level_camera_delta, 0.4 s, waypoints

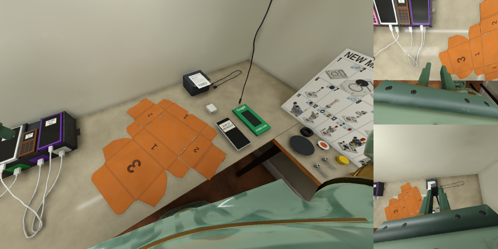R 215 -73 532, -34 82 46, 80 -1 60, 15. L -402 229 128, 0 100 1, 96 0 28, 25. Base. Camera 1264, 0 83 56, 100 0 0

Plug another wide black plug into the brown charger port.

R500500500500500500493 L500500500 B500500500
